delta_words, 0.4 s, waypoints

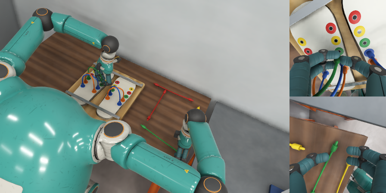R 290 944 510, 0 100 -2, -16 -2 -99, 32, tips 0 -25 129, 12 24 130, -12 24 131. L -67 918 838, -13 99 2, 60 10 -79, 0, tips 0 12 130, 12 -4 130, -12 -7 130. Base. Camera 1752, 12 76 64, 99 -15 0

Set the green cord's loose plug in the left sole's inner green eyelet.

R right 0 close 1t500500500i500500500m500499500 L left 1 down 15 near 3 tipnear 3 tipleft 3 close 1t500493496i500503499m500505497 B500500500
